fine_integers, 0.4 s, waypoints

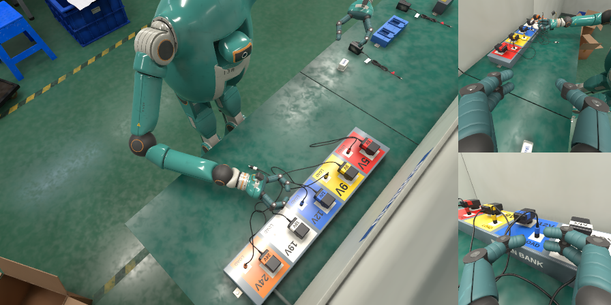R 603 -233 885, 89 45 -11, 46 -89 7, 25, tips 0 -21 130, 12 20 131, -12 20 130. L 400 359 1045, 30 -81 -50, -94 -35 0, 68, tips 0 43 145, 12 -42 146, -12 -42 146. Base. Camera 745 -630 1841, -37 34 -86, 72 69 -3
60273,-23258,88544,-20834,-5780,-18963,2457,0,-2139,12967,1152,2027,13061,-1151,2028,13046,40041,35934,104472,18978,-13213,11009,6753,0,4284,14477,1151,-4189,14631,-1152,-4169,14614,0,0,0

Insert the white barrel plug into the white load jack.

56329,-22566,91310,-25328,-6440,-13913,2462,0,-2164,12973,1151,2044,13054,-1152,2054,13039,40056,35961,104412,18985,-13209,10997,6814,0,4237,14481,1152,-4164,14633,-1151,-4203,14616,-1,0,1
